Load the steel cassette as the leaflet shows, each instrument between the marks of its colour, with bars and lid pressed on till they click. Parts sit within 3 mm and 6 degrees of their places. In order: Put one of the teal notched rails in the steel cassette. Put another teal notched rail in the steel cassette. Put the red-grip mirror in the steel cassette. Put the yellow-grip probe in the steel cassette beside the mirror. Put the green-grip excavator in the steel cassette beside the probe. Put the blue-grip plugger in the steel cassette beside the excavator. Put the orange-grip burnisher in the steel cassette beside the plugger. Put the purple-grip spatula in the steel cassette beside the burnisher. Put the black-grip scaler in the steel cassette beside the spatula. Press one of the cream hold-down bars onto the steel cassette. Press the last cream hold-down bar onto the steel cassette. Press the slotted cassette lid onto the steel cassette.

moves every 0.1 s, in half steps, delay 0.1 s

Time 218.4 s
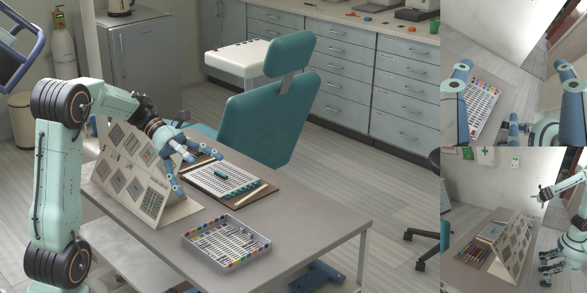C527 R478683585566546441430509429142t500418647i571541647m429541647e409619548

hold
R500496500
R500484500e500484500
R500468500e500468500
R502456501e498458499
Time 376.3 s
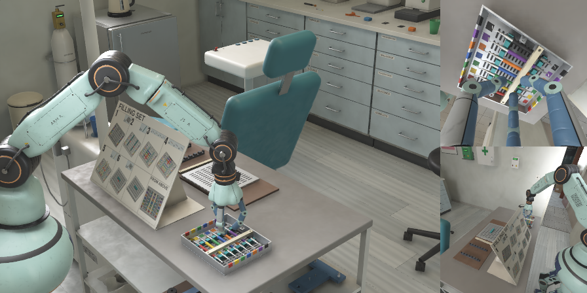C527 R497735600502600500562499422028t500478646i519511647m481511646e426622606

R517478588505500487500
R518486595506500485500
R519488600507500483500
R519488600507500483500
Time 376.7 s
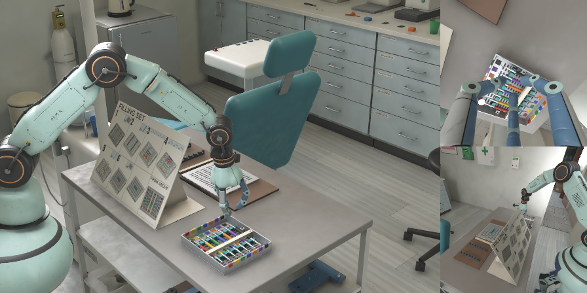C527 R500731620512599504562496422029t500477646i520511647m480511647e423619613

R518488602507500483500
R516490601507500483500
R512492599506500485500
R508494600507500488500
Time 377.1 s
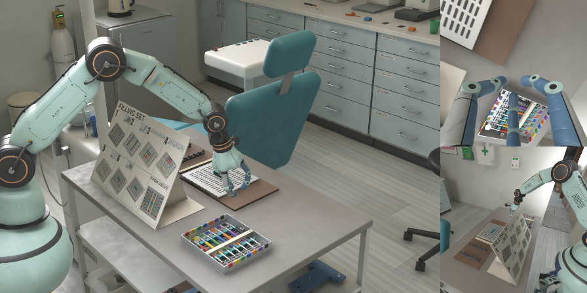C527 R504728642524597508561491421029t500477646i520511647m480511647e420618622

R503496600507498488500
R497498600507498488500
R485504599507500492500
R474510597508500497500
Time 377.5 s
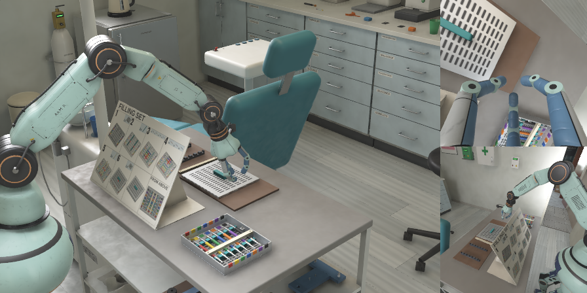C527 R504728665532594513561490421029t500477646i520511647m480511647e418619631

R463516593
R458518591501500503500
R453516591496500505500
R454516589490500505500
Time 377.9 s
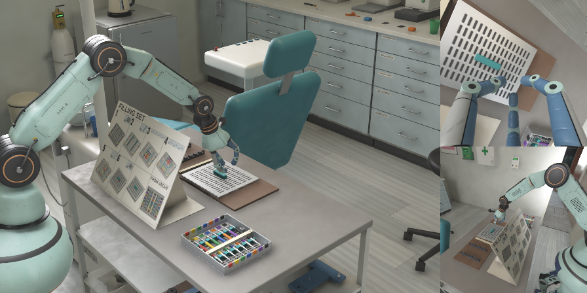C527 R496731685532594514561492421029t500477646i520511647m480511647e415621640

R464518576485502505500
R473520558485502505500
R484522535
R493520512497500501500
